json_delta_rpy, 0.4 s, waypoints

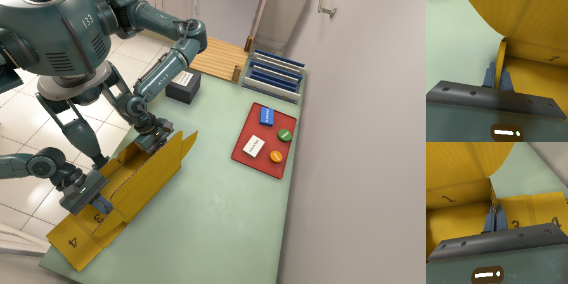R 556 -219 899, 74 15 -66, 20 -98 0, 2. L 531 14 901, 54 11 -83, 11 -99 -6, 10. Base. Camera 804 -179 1554, -28 44 -85, 72 68 12

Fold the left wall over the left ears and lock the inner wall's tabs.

{"right": {"position": {"x": -0.1, "y": 13.2, "z": -5.4}, "rotation": {"roll": 0.5, "pitch": -3.0, "yaw": -15.4}, "grip": 0.04}, "left": {"position": {"x": -0.9, "y": 1.5, "z": -26.0}, "rotation": {"roll": 3.5, "pitch": 1.0, "yaw": 0.9}, "grip": 0.08}, "base": {"forward": -0.1, "left": 0.0, "turn_left": 0.0}}
